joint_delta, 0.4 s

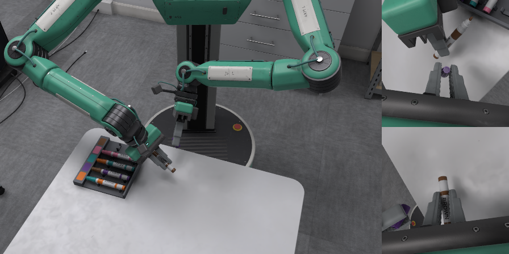R joints 48 47 -72 105 -103 53 12, 532 -122 68, 9 56 -82, 62 -68 -39, 13. L joints 74 10 -111 114 20 -81 30, 481 -88 108, 66 -22 -72, -75 -8 -66, 14. Torso joints 657. Base. Camera 1247 -63 1026, -67 2 -74, 2 100 0

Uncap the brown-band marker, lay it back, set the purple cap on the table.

R425674479608505350166487 L402550577471477560674486
